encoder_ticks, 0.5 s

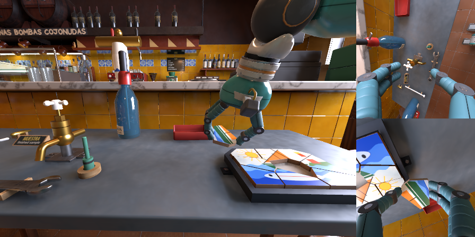R joints 99 65 -70 129 66 -80 14, 478 -111 79, 39 12 -91, 22 95 21, 52, tips 0 -36 145, 12 32 147, -12 34 147. L joints 126 94 -50 132 -69 103 -103, 381 244 335, 44 2 -90, -90 -9 -44, 61, tips 0 40 146, 12 -38 146, -12 -38 147. Torso joints 403. Base. Camera 192 2 184, 98 2 -21, 2 -100 0
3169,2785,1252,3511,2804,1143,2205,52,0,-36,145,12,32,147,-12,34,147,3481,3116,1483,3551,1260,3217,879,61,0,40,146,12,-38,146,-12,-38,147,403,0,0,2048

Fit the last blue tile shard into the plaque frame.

3182,2917,1223,3541,2912,1159,1720,37,0,-26,144,12,25,146,-12,25,146,3480,3115,1482,3552,1260,3217,879,62,0,39,146,12,-39,146,-12,-38,147,403,0,0,2048
